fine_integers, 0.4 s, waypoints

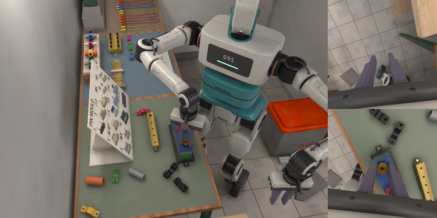R 462 2 123, 0 1 -100, 23 -97 -1, 29. L 472 414 88, 0 0 -100, 57 -82 0, 31. Base. Camera 1123 352 1110, -56 -39 -73, -58 82 0
46242,180,12256,-31128,-3669,-10,2857,47232,41368,8794,-29938,-9416,24,3138,0,0,0

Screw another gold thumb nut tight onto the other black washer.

46239,182,12256,-31341,-595,-20,24,47228,41368,8792,-29938,-9416,25,3138,0,-4,2
